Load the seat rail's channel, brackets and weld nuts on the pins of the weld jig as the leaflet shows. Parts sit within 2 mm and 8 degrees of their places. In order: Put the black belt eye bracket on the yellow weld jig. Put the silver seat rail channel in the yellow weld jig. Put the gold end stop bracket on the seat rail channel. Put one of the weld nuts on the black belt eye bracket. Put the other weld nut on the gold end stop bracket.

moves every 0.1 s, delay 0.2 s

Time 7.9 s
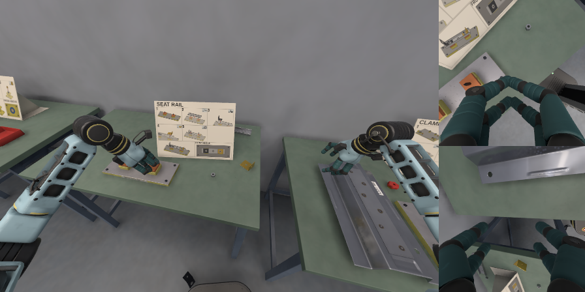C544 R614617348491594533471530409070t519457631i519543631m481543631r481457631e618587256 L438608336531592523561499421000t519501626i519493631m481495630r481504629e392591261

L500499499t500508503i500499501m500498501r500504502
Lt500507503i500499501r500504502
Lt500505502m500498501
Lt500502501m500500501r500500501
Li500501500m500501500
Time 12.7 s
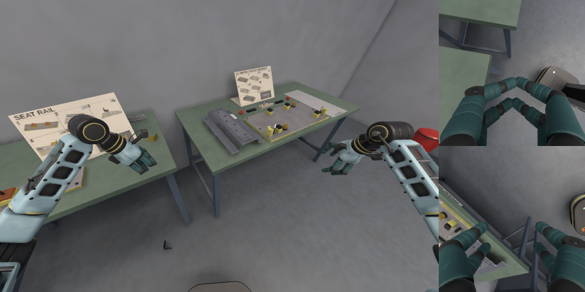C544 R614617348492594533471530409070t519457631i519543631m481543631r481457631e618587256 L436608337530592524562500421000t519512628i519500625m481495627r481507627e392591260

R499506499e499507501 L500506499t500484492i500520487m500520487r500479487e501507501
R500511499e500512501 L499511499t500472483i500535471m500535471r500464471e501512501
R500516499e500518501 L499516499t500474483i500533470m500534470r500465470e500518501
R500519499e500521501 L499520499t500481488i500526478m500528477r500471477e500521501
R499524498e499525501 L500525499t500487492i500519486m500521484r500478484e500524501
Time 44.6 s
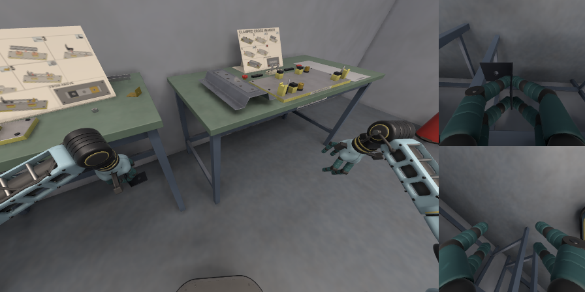C544 R614616348492594533471530409070t519457631i519543631m481543631r481457631e618586256 L418609326479592533415500448000t519505630i519494631m481494630r481506630e379572251

R499475499e500475501 L499475499e500475500
R500475499e500475501 L499475500e500476500
R500475499e499476501 L499476500e500476500
R500474499e499475501 L500474499e501475501
R500473499e499474501 L500473499e500474501
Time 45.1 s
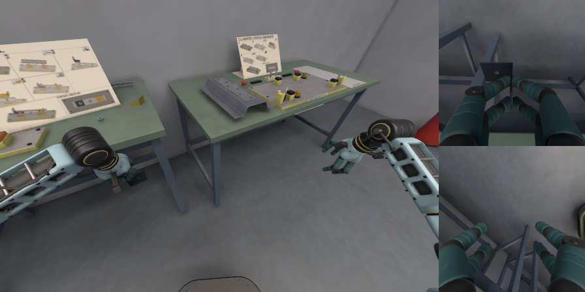C544 R614615348492594533471530409070t519457631i519543631m481543631r481457631e619586256 L418608326479592533415500448000t519505630i519494631m481494630r481506630e379572251

R500473499e500473501 L500473499e500474501
R500474499e500474501 L500474499e500475501
R499475499e500475501 L500475499e500476501
R499475499e499476501 L500475499e500476501
R500473499e499475501 L500473499e500475501
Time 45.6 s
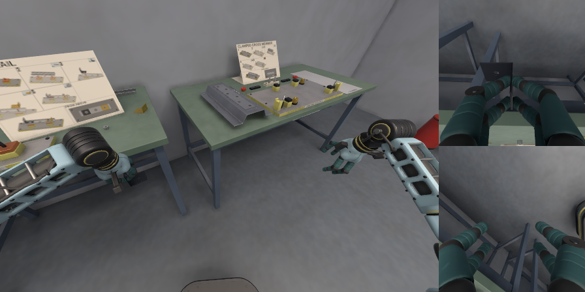C544 R614615348492594533471530409070t519457631i519543631m481543631r481457631e618586256 L418608326479592533415500448000t519505630i519494631m481494630r481506630e379572252

R500474499e499475501 L500473499e500474500
R500473499e500474501 L500472499e500474501
R500475499e500475501 L499475499e500476500
R500474499e500475501 L499474499e500476501
R500475499e499476501 L499475499e500476500
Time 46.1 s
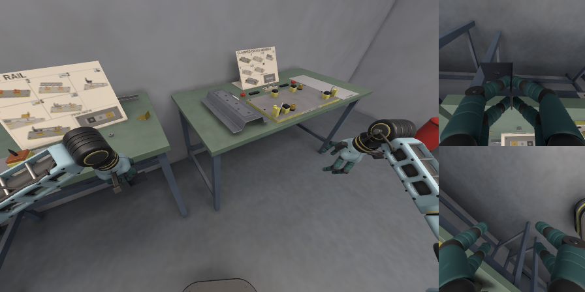C544 R614615348492594533471530409070t519457631i519543631m481543631r481457631e618586256 L418608326479592533415500448000t519505630i519494631m481494630r481506630e379572252

R499473499e499475501 L500473499e501475501
R499473499e499474501 L500473499e501474501
R500473499e500473501 L500473499t500472482i500542458e500474501
R500475499e500475500 L500475499e500475500
R500474498e500475501 L500474499e500476501
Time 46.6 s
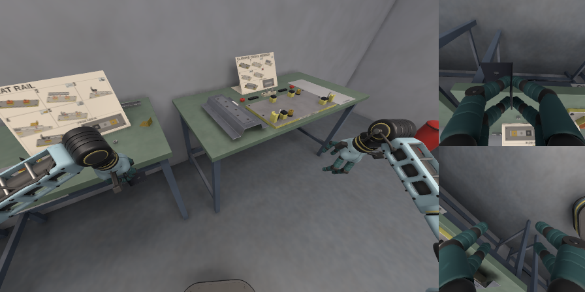C544 R614615348492594533471530409070t519457631i519543631m481543631r481457631e618586256 L418608326479592533415500448000t519505630i519494631m481494630r481506630e379572252

R500474498e499476501 L500475499e500476501
R500474499e500475501 L500474498e500475500
R500475499e499475501 L499475498e500476500
R499475499e500474501 L499474499e500475500
R499474499e499475501 L500474499e501475501
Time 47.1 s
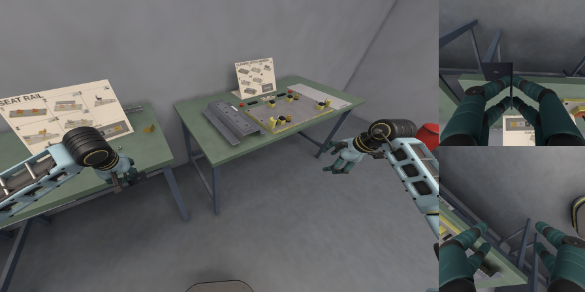C544 R614615348492594533471530409070t519457631i519543631m481543631r481457631e618586256 L418608326479592533415500448000t519505631i519494631m481494630r481506630e379572252

R499475499e499475501 L500475499e501474501
R500476499e499475500 L500477499e500475500
R500480498e499477499 L500480499e500477500
R500485498e499483500 L500485498e500482500
R500490498e499489500 L500490498e500489500
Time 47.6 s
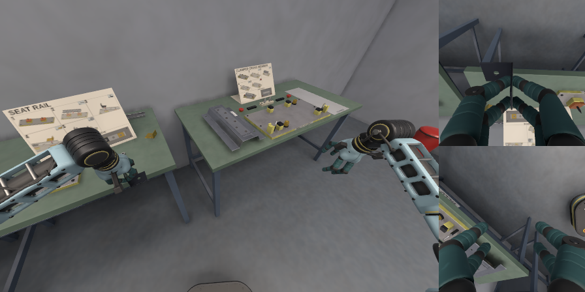C544 R614616348492594533471530409070t519457631i519543631m481543631r481457631e618586256 L418609326479592533415500448000t519505631i519494631m481494630r481506630e379572251

R500494499 L499494499
hold
hold
hold
hold
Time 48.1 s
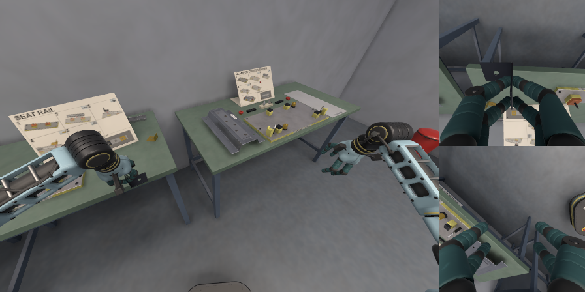C544 R614617348492594533471530409070t519457631i519543631m481543631r481457631e618587256 L418610326479592533415500448000t519505631i519494631m481494630r481506630e379573251

L500499498 B502501502
B507505507
B513511515
B521518523
B528524531
B534529538
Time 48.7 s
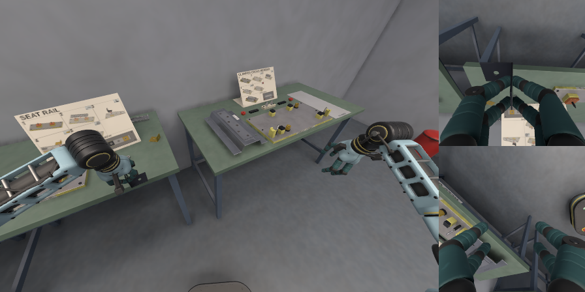C544 R614617348491594534471530409070t519457631i519543631m481543631r481457631e617587257 L417610326479592533415499448000t519505631i519494631m481494630r481506630e378573252

B539534544
B544539549
B548542554
B550545557
B552547559
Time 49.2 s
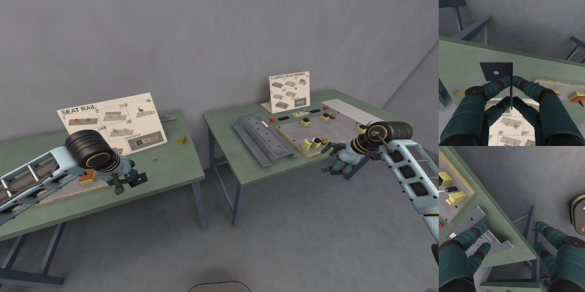C544 R614617348491594533471530409070t519457631i519543631m481543631r481457631e617587256 L417610326479592533415500448000t519505631i519494631m481494630r481506630e378573251

B553548560
B553547561
B552546560
B550545557
B547542554
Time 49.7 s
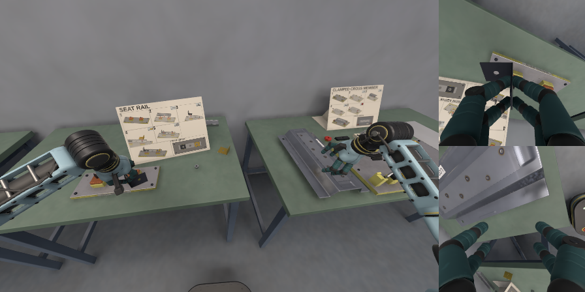C544 R614617348491594533471530409070t519457631i519543631m481543631r481457631e618587255 L418610325479592533415500448000t519505631i519494631m481494630r481506630e379573250

B543538549
B539534544
R501499497 B534529538
B527524531
B521518523
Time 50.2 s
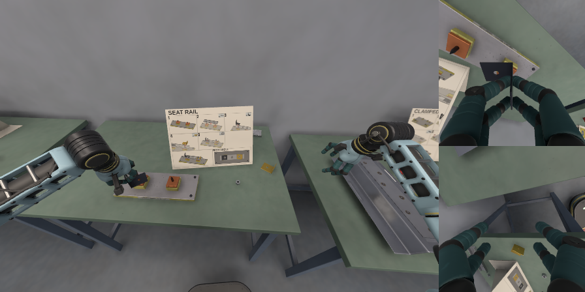C544 R614617347492594533471530409070t519457631i519543631m481543631r481457631e619587255 L418610325480592533415500448000t519505631i519494631m481494630r481506630e380572250

B514511515
B507505507
B505501502
B512499501
B524498503
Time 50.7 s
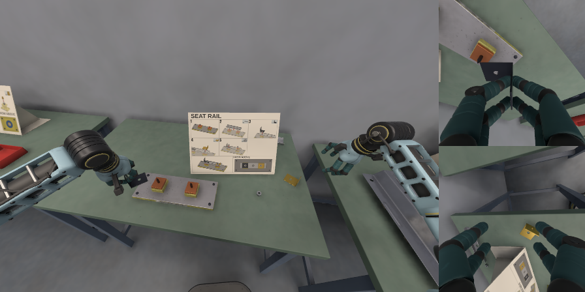C544 R615617347492594533471530409070t519457631i519543631m481543631r481457631e619587254 L418610325480592533415500448000t519505631i519494631m481494630r481506630e380572250

B535498504
B543499506
B549499506
B552498507
B554497507
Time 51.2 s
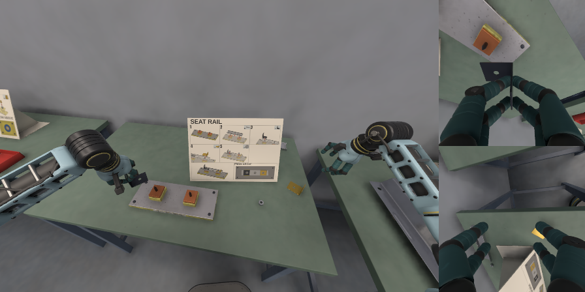C544 R614617348491594534471530409070t519457631i519543631m481543631r481457631e618587257 L418610326479592533415500448000t519505631i519494631m481494630r481506630e379573252

B553498507
B549498506
B543498505
B535498504
B525499503
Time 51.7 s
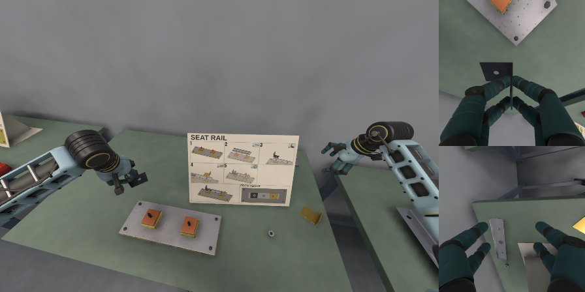C544 R614617348491594533471530409070t519457631i519543631m481543631r481457631e618587255 L418610326479592533415500448000t519505631i519494631m481494630r481506630e379573250

B514500502
hold
hold
hold
hold
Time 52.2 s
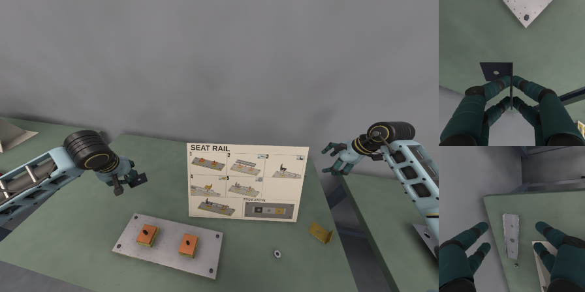C544 R614617347492594533471530409070t519457631i519543631m481543631r481457631e618587254 L418610325479592533415500448000t519505631i519494631m481494630r481506630e379572249

hold
hold
hold
hold
R496503504498500500500
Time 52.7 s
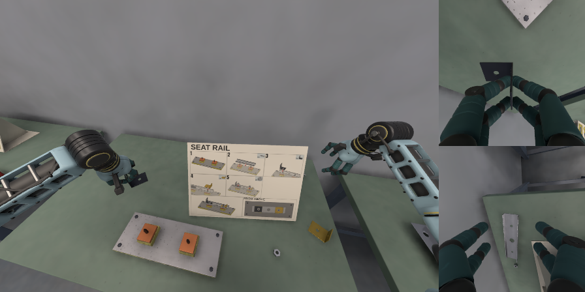C544 R614617348492594533471530409070t519457631i519543631m481543631r481457631e618587256 L418610326479592533415500448000t519505631i519494631m481494630r481506630e379573251

R491509512495500501500
R484519524491500502500 Lt499473482m500540461r500460463
R478528532487500503500
R476536534485500504500
R476540532484499503500
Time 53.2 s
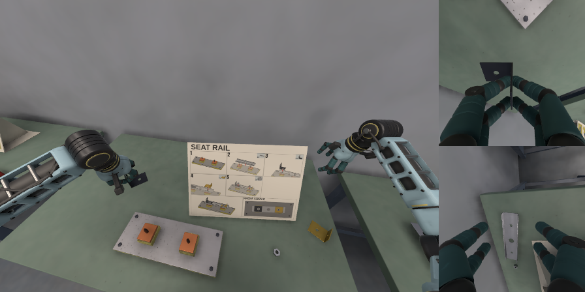C544 R612620352490595528470524408070t519457631i519543631m481543631r481457631e615587262 L418610326479592533415500448000t518505631i519494631m481494630r481506630e379573251

R482535523487499502500
R487527514490499501500
R494515506
R497507501498500500500
hold
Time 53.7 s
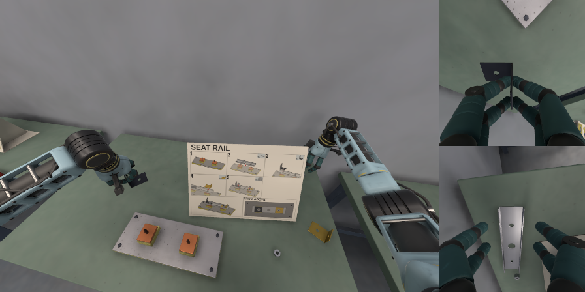C544 R603635363485599506471502404070t519457631i519543631m481543631r481457631e600585283 L418610325479592533415500448000t518505631i519494631m481494630r481506630e379573250

R500500499
hold
hold
R499505499500500498500
R499511499499500496500
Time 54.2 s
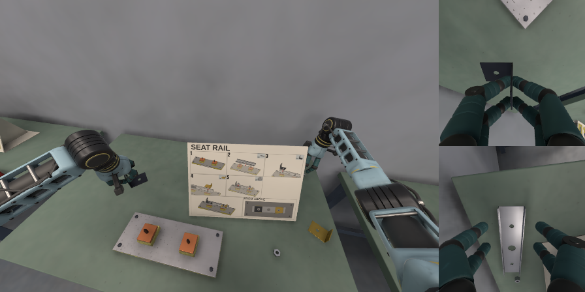C544 R603637364485599505471500404070t519457631i519543631m481543631r481457631e598585286 L418610326479592533415500448000t518505631i519494631m481494630r481506630e379573251

R499520499499501496500
R500525499499501496500
R500525499
R500520499t500505500i500495500m500495500r500505500
R500514498
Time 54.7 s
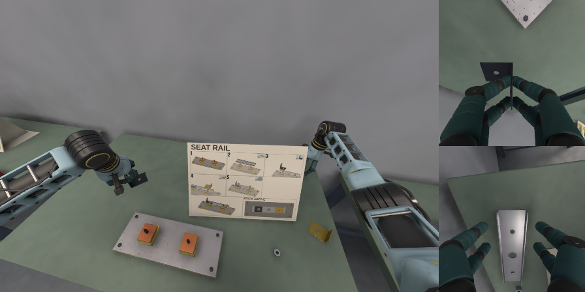C544 R603643364489599503470500405070t519457631i519543631m481543631r481457631e596586287 L418610326479592533415500448000t518505631i519494631m481494630r481506630e379573251

R499509498t500505500i500495500m500495500r500505500
Rt500505500i500495500m500495500r500505500
Rt500505500i500495500m500495500r500505500
Rt500504500i500493500m500493500r500507500
Rt500512498i500481497m500481497r500519497 Lt501473483
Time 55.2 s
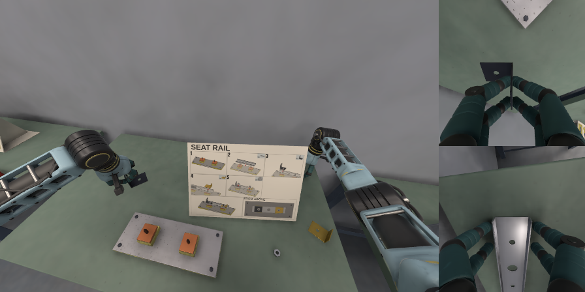C544 R602650364490599503470500405059t519463631i519538631m481538631r481462631e594587287 L418610326479592533415500448000t518505631i519494631m481494630r481506630e379573251

R503499497t500515497i500477495m500477495r500523495
R506499494500501500500t500512498i500481496m500481496r500518496
R511499488500504500500t500508499i500487498m500487498r500513498
R515499482500506500500t500505500i500491499m500491499r500509499
R518499477500509500500t500504500i500494499m500494499r500506499
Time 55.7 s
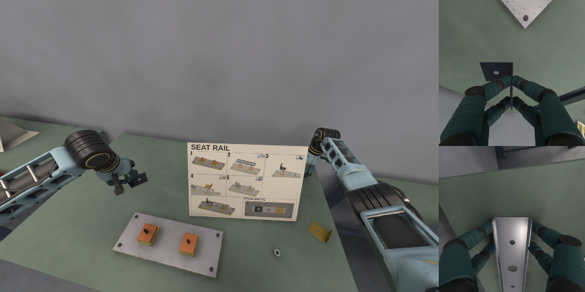C544 R603650364490599503470500405051t519467631i519534631m481534631r481467631e595587287 L418610326479592533415500448000t519505631i519494631m481495630r481506630e379573251

R519499474500511500500t500503499i500496499m500496499r500504499e518512475
R518499473500514500500t500502500
R516500472500516500500t500503500
R515499471500518500500t500504499i500493499m500493499r500506499
R513499470500519501500t500506499i500492499m500491499r500508499
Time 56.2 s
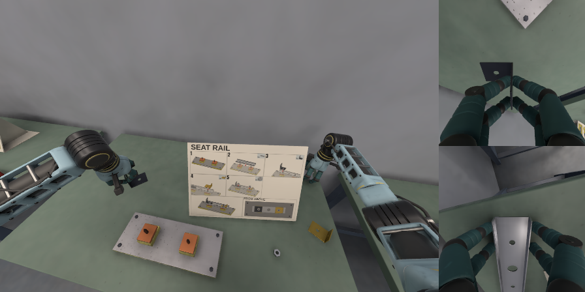C544 R610650355491599505457500410053t519466631i519535631m481535631r481466631e602592277 L418610326479592533415500448000t519505631i519494631m481495630r481506630e379573251

R512499470500520501500
R510499471500521501500
R508499472499522500500m500492499r500507499
R505499473499522500500t500504500i500493500m500493500
R504499476499521500500i500494500r500506500
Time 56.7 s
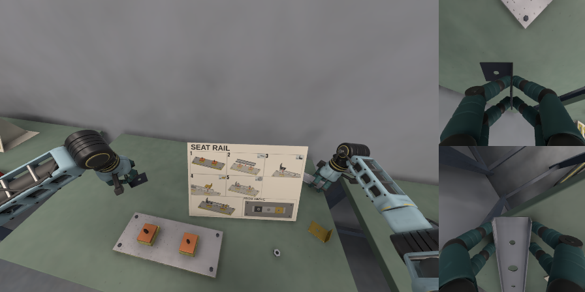C544 R616650343492599508433501426052t519466631i519534631m481534631r481466631e611594263 L418610326479592533415500448000t519505631i519494631m481495630r481506630e379573251

R503499479500520500500
R502499484500516501500i500494499m500493499
R501499488500511501500t500503499i500495499m500495499r500504499
Rt500501500i500498500m500498500r500501500
Rt500499500i500501500m500501500r500499500
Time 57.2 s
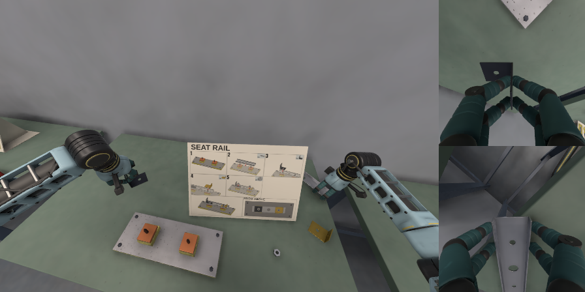C544 R618650334495599510414501449052t518466631i519534631m481535631r481466631e615594252 L418610326479592533415500448000t519505631i519494631m481495630r481506630e379573251

Rt500497500i500503500m500503500r500497500
Rt500495500i500505500m500505500r500495500
Rt500492500i500508500m500508500r500491500
Rt500494500m500506500r500493500
Ri500504500
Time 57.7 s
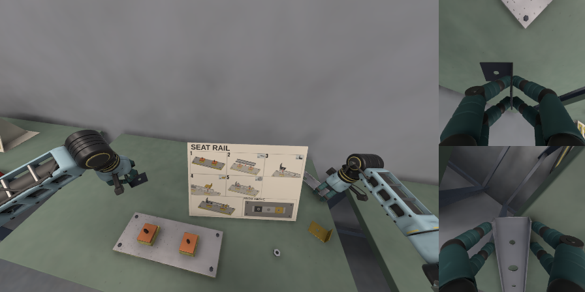C544 R618650333495599509412500453060t518462631i519538631m481538631r481463631e616594251 L418610326479592533415500448000t519505631i519494631m481495630r481506630e379573251

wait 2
R499498498
R499491499e499501501
R498481501
R494473510499500499500
R488471521497500498500
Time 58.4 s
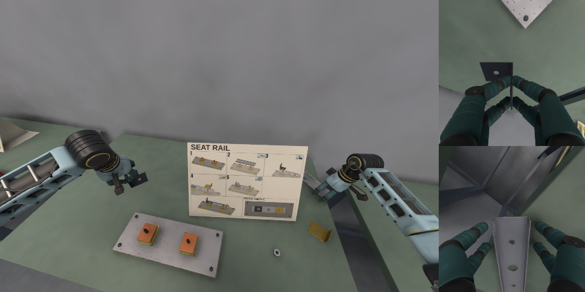C544 R618649332495599509412500453070t518457631i519543631m481543631r481457631e616594251 L418610326479592533415500448000t519505631i519494631m481495630r481506630e379573251

R481477536495500497500
R474484547494500497500
R475490547494500497500
R478493538496500497500
R487495522498500498500
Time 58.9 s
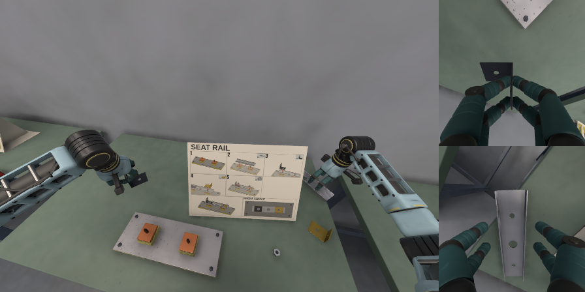C544 R612640343497600504411500454070t518457631i519543631m481543631r481457631e611592265 L418610326479592533415500448000t519505631i519494631m481495630r481506630e379573251

hold
hold
hold
R500500499
hold
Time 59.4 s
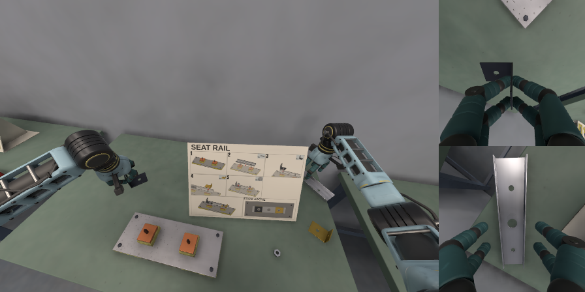C544 R607638353500600500412500453070t518457631i519543631m481543631r481457631e604590277 L418610325479592533415500448000t519505631i519494631m481495630r481506630e379573251

hold
R499505499500499500500
R499512499
R499520499500498500500
R499525499
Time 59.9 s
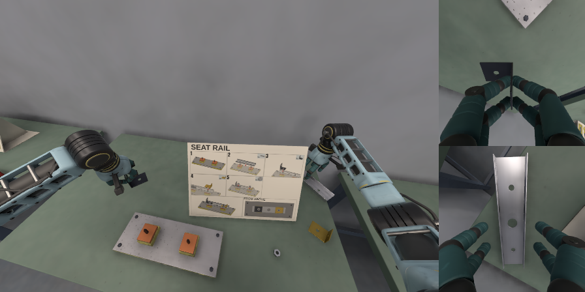C544 R607638353500600500412500453070t518457631i519543631m481543631r481457631e603590277 L418610326479592533415500448000t519505631i519494631m481495630r481506630e379573251

R499524499
R499521499t500506500i500494500m500494500r500506500
R499514499t500512500i500488500m500488500r500512500
R500509499t500507500i500493500m500493500r500507500
R500504498t500509499i500486498m500486498r500514498
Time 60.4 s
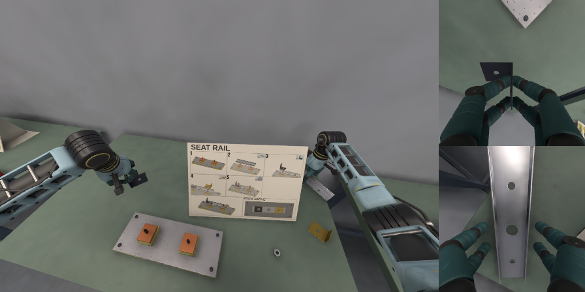C544 R606648353500600500412500452068t518458631i519542631m481542631r481458631e602593277 L418610326479592533415500448000t519505631i519494631m481495630r481506630e379573251

Rt500520495i500470491m500470491r500530491
Rt500530490i500456481m500456482r500544482
Rt500527492i500460485m500460485r500540485
R500497499t500524493i500464487m500464487r500536487
R500494499t500521494i500467489m500467489r500532489
R500485498500503499500t500519496i500469491m500470491r500530491
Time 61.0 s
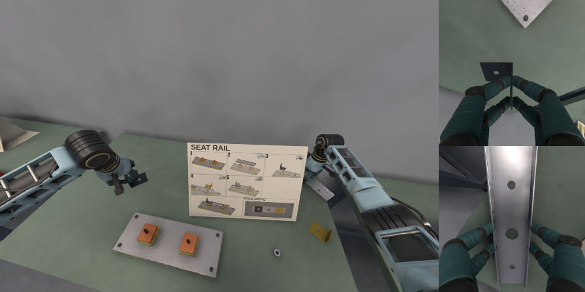C544 R606650353500600500412500452049t518467630i519533631m481533631r481467631e601593277 L418610326479592533415500448000t519505631i519494631m481495630r481506630e379573251

R500474497500507499500t500518496i500471492m500472492r500528492e502498500 Lt499473483r501460462
R499465492500513500500i500472492r500527492
R499459487501518500500t500517497i500473493m500473493r500526493
R499460479500521500500e517494485
R499464471500521500500m500474493e522492479
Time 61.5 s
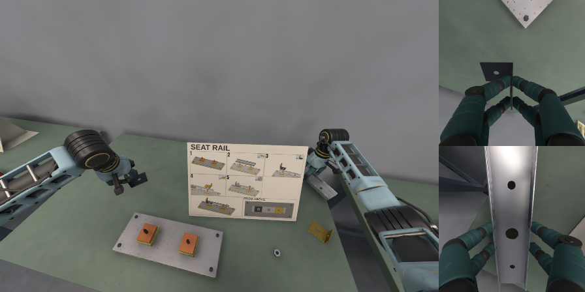C544 R606642352500600500408500461050t518467630i519533631m481533631r481467631e602593276 L418610325479592533415500448000t518505631i519494631m481494630r481506630e379572250

R499472464499521501500e527488472
R499478460500521501500i500474493r500525493e530484467
R498486458499521501500e529481466
R498490459499520501500e525482466
R498494466499516501500
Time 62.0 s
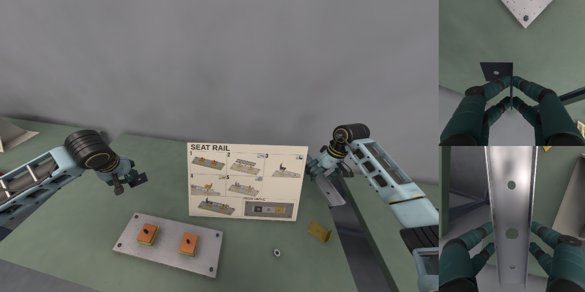C544 R606629339501600501400501491050t518467630i519533631m481533631r481467631e613589265 L418610326479592533415500448000t518505631i519494631m481494630r481506630e379573251

R499496476499511501500
R499498486499506501500t500516497m500475494r500524494
hold
R499498497
hold
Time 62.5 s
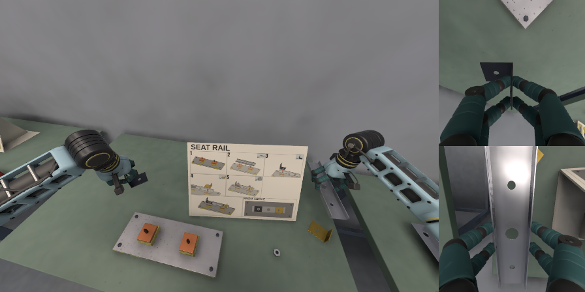C544 R605628328500600500401500510050t518467630i519533631m481533631r481467631e620583254 L418610326479592533415500448000t518505631i519494631m481494630r481506630e379573251

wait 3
R500498498
hold
hold
R500498498
hold
hold
B498503497
B491512488
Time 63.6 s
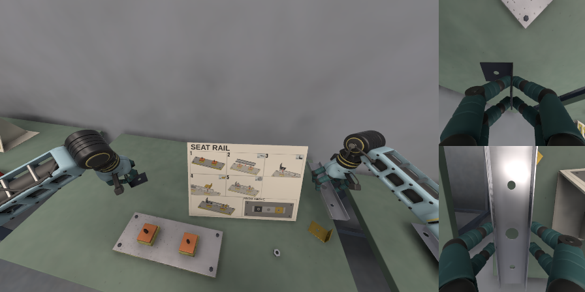C544 R605628328500600500401500511050t518467630i519533631m481533631r481467631e621583253 L418610326479592533415500448000t518505631i519494631m481494630r481506630e379573251

B481524475
B473535464
B468542456
B466546453
B466545454
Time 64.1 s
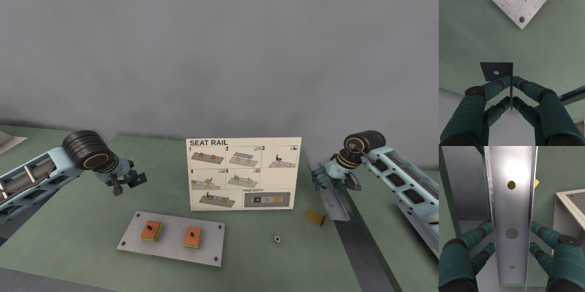C544 R604628327500600500401500511050t518467630i519533631m481533631r481467631e621583256 L417610325479592533415499448000t518505631i519494631m481494630r481506630e379572249

B470540460
B477530469
B486518481
B494509492
B494511499
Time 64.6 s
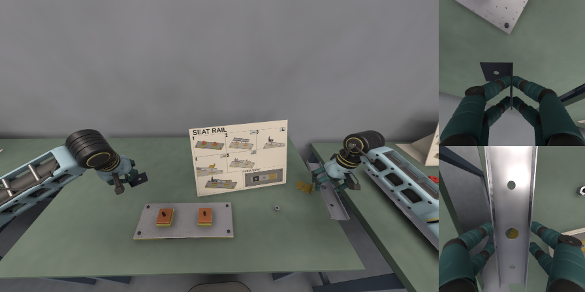C544 R606627329500600500401500511050t518467630i519533631m481533631r481467631e622583256 L418610326480592533415500448000t518505631i519494631m481494630r481506630e381573252

B487523501
B478536501
B473545500
B472548501
B474546501
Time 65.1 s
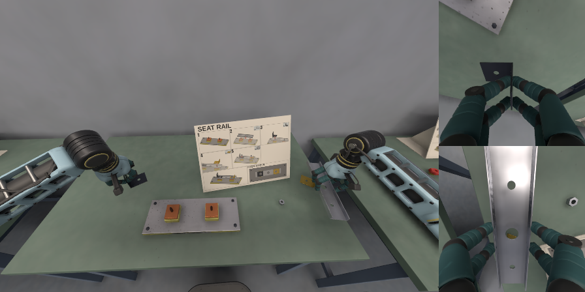C544 R604629327499600500401499511050t518467630i519533631m481533631r481467631e621583253 L416610324479592533415499448000t518505631i519494631m481494630r481506630e379572250

B478537500
B485525499
hold
hold
hold
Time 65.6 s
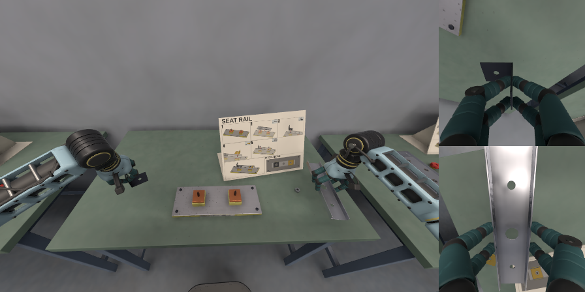C544 R606628328500600500401500511050t518467630i519533631m481533631r481467631e623583255 L419610326480592533415500448000t518505631i519494631m481494630r481506630e382573252

hold
hold
hold
hold
hold
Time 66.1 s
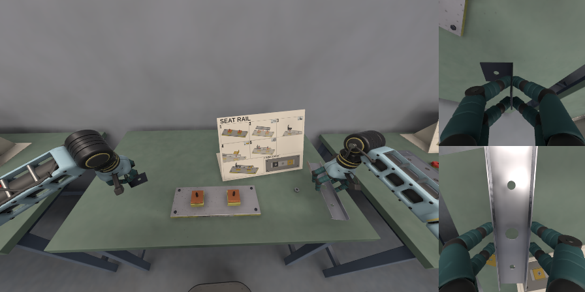C544 R605628328500600500401500511050t518467630i519533631m481533631r481467631e621583253 L418610326479592533415500448000t518505631i519494631m481494630r481506630e379573251

hold
hold
hold
hold
R493497498502497499500
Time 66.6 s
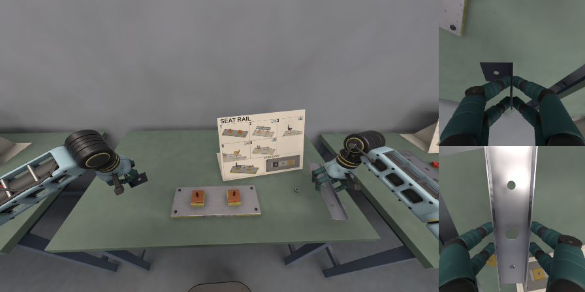C544 R605628328500600500401500511050t518467630i519533631m481533631r481467631e620583253 L418610326479592533415500448000t518505631i519494631m481494630r481506630e379573251

R486496498503494498500
R475496497506489497500
R466496496508485496500
R458497496510481496500
R454497496510480496500
